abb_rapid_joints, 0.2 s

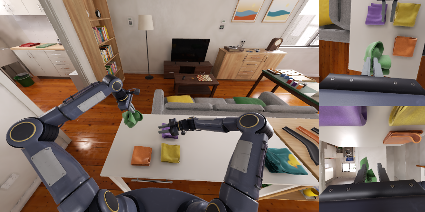R joints 19 59 26 92 40 46 49, 503 22 979, -3 94 -34, -100 -5 -6, 29. L joints 42 47 85 86 -60 85 -50, 526 195 1137, 21 -21 -96, -98 -3 -21, 7. Torso joints 574. Base. Camera 58 5 1595, 75 4 -66, 5 -100 0
T_ROB_R: MoveAbsJ [19.4,58.7,26.3,91.9,39.8,45.9,49.4], vmax, fine, tool0;
T_ROB_R: g_MoveTo 29.3;
T_ROB_L: MoveAbsJ [42.4,46.5,84.8,86.1,-60.2,84.7,-49.8], vmax, fine, tool0;
T_ROB_L: g_MoveTo 7.0;
Set_torso [573.6];
Set_base [0.0,0.0,0.0];

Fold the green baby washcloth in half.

T_ROB_R: MoveAbsJ [22.2,62.7,29.4,91.8,43.4,45.8,46.7], vmax, fine, tool0;
T_ROB_L: MoveAbsJ [42.3,46.5,84.7,86.1,-60.2,84.8,-49.7], vmax, fine, tool0;
T_ROB_L: g_MoveTo 7.6;
